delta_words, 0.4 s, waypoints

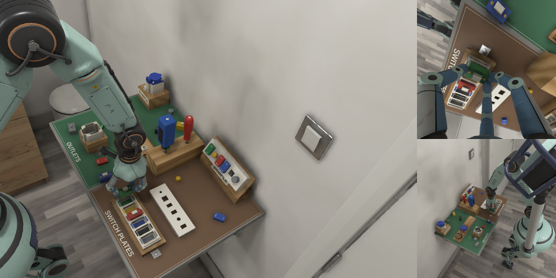R -111 901 585, 0 100 0, 82 0 57, 28, tips 0 -45 146, 8 6 146, -8 6 147. Base. Camera 1776, 10 74 66, 99 -14 0

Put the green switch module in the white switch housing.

R right 4 down 14 near 11 tipnear 1 ccw 1 close 15t500511498i495494497m504494497 B500500500
